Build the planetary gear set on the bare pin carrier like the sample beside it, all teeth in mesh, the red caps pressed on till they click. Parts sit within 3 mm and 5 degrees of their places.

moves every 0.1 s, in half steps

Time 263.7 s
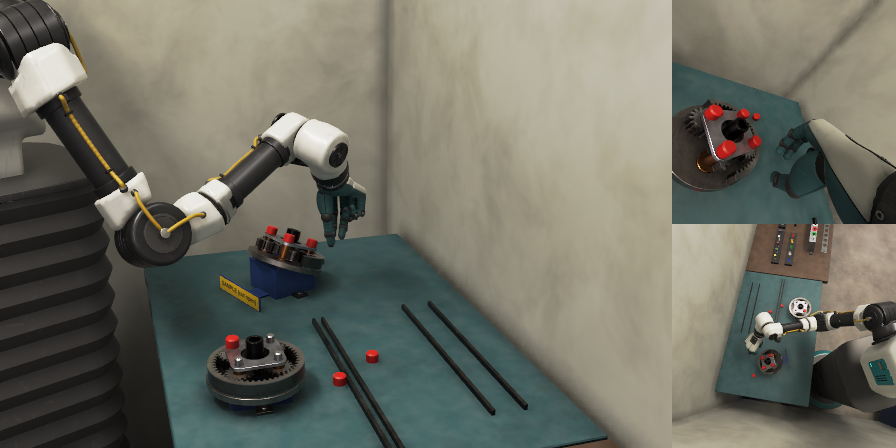C519 R496633614501600502528498596024t515527625i524566626m507567626r490540566l478539560e427608548

hold
hold
hold
hold
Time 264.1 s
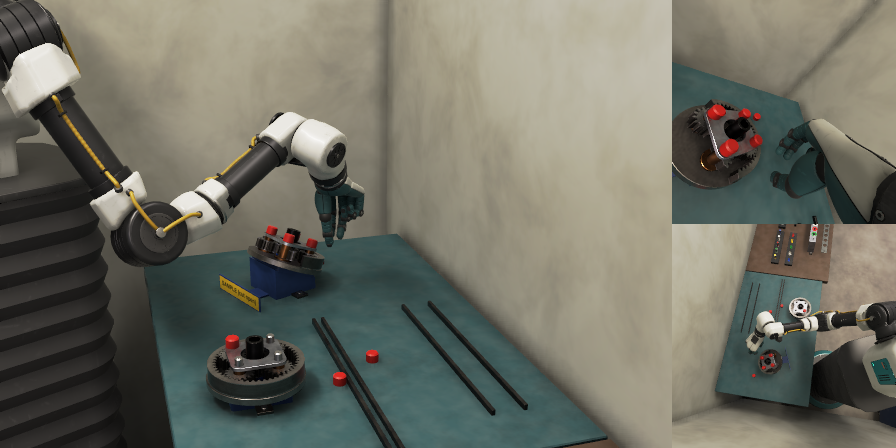C519 R496633614501600502528498596024t515527625i524566626m507567626r490540566l478539560e427608549

hold
hold
hold
R496476505500496500500
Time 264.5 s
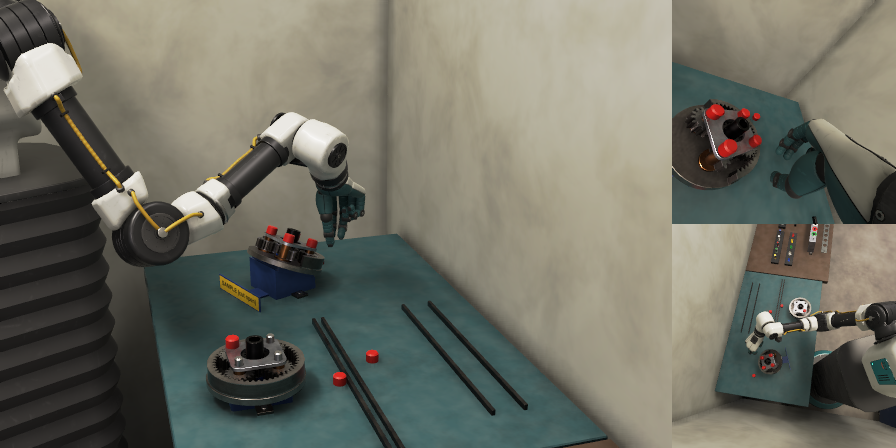C519 R496633614501600502528498596024t515527625i524566626m507567626r490540566l478539560e427608549

R495460515500492500500
R490460540501484498500
R483480565500478500500
R481506579500470500500
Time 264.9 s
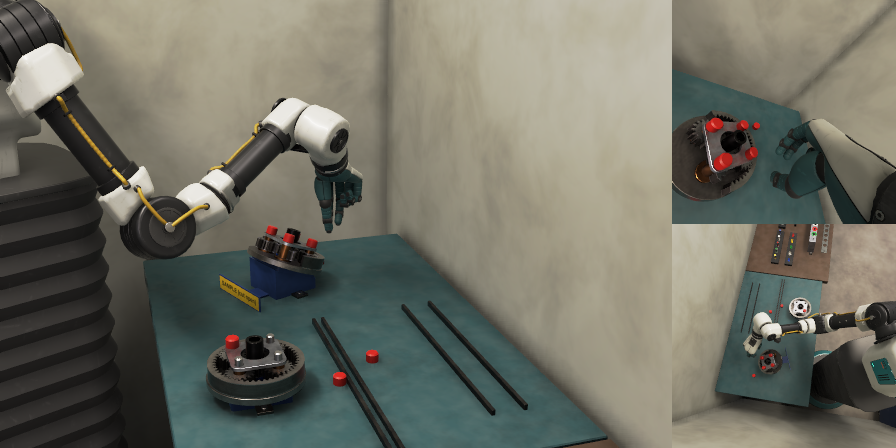C519 R495628620501600502519498598024t515527625i524566626m507567626r490540566l478539560e429607556

R482526582502464501500
R483540576502458501500
R483542569503458499500
R483544565503462499500
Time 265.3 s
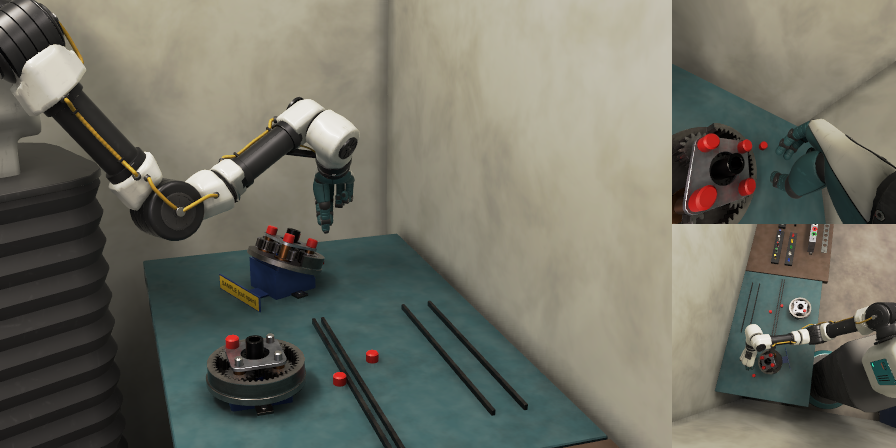C519 R492634635500600503493497600024t515527625i524566626m507567626r490540566l478539560e430604571

R482548567503466499500
R485546561500472500500
R486544553500480500500
R489540537501486498500
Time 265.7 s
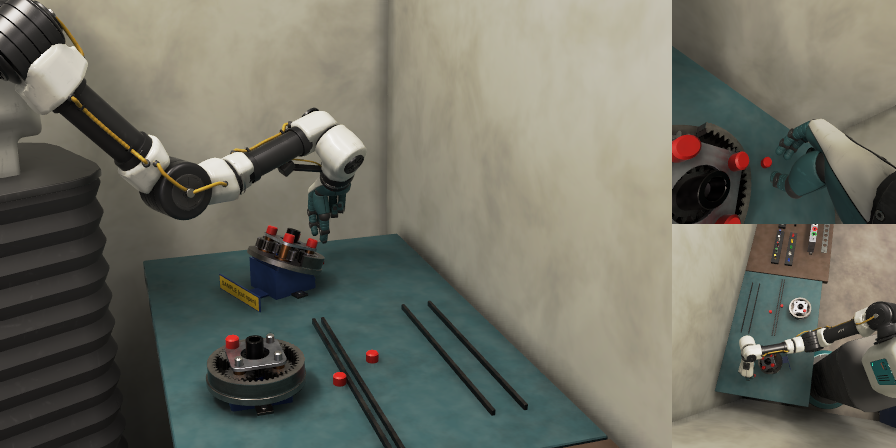C519 R489644647498600504474496596024t515527625i524566626m507567626r490540566l478539560e431599583

R493534521501492498500
R496520509
hold
hold
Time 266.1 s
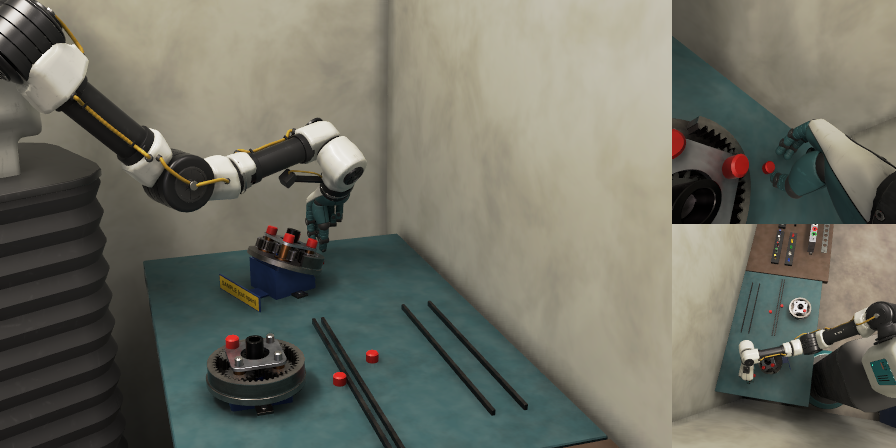C519 R489649650499600504470496595024t515527625i524566626m507567626r490540566l478539560e431597586

hold
R496512500500498500500
R493528501
R494536499
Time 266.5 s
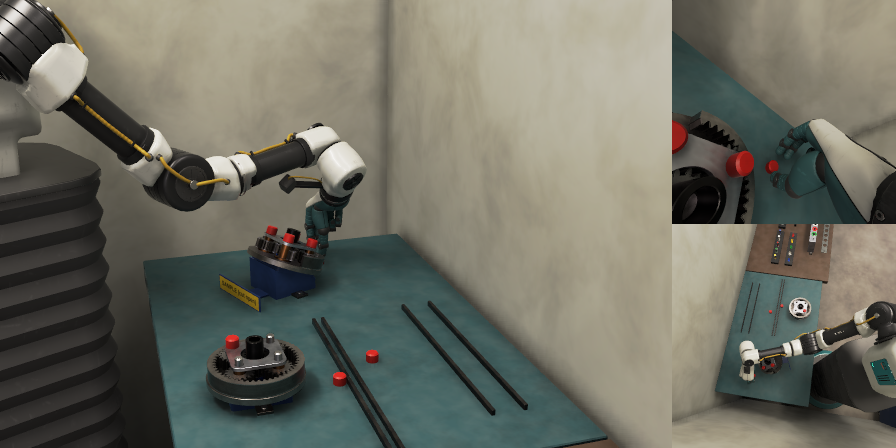C519 R488653650499600504470496595024t515527625i524566626m507567626r490540566l478539560e432597586

R496530500
R498522499
R498514499
R497506501
